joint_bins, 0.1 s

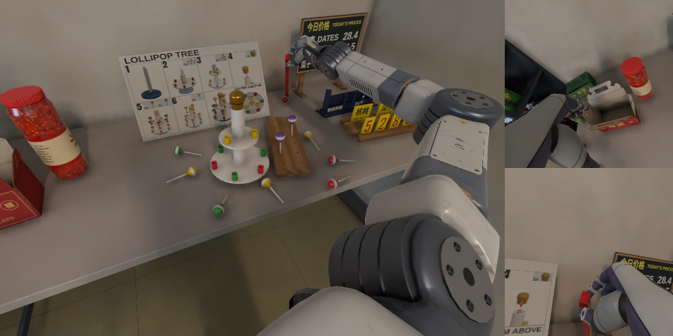R joints 124 91 -122 69 53 -14 65, 577 -777 208, 75 -9 -65, 43 -68 60, 4, tips 15 35 124, 15 63 125, 7 45 63, -10 43 56, -22 42 51. L joints 117 18 -74 67 76 -99 47, 623 80 393, 0 0 -100, -100 0 0, 96, tips 15 12 123, 21 -106 124, 4 -106 125, -13 -107 122, -28 -104 102. Torso joints 539. Base. Head -48 42. Camera 106 -63 477, 50 -56 -66, -75 -66 0

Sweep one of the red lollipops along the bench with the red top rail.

128 133 132 133 140 127 112 0 128 128 128 128 128 128 128 128 128 128 128 128 128 128 128 128 128 128 128 128 128 128 255 128 128 128 128 128 128 128 128 128 128 128 128 128 128 128 128 128 128 128 128 128
